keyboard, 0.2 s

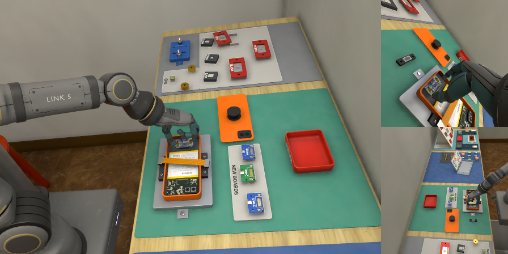R -95 570 535, 0 100 0, 99 0 11, 23, tips 13 14 104, 13 64 105, 6 36 63. Camera 611, -10 70 71, 99 14 0

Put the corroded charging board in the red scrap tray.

> f4 s1
